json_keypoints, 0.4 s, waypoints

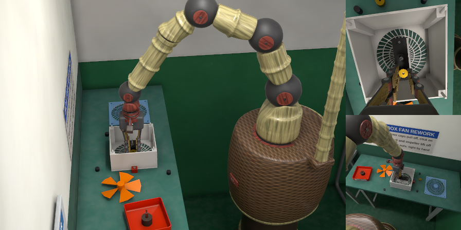R 521 -257 58, 0 0 -100, -94 34 0, 22. Base. Camera 962 1227 1344, -31 -75 -59, -92 38 0
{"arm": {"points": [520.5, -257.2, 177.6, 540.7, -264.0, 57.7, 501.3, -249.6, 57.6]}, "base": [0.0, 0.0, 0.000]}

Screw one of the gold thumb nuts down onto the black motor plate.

{"arm": {"points": [520.8, -258.1, 177.9, 541.4, -277.3, 57.8, 500.5, -237.0, 58.0]}, "base": [-0.1, 0.0, 0.000]}
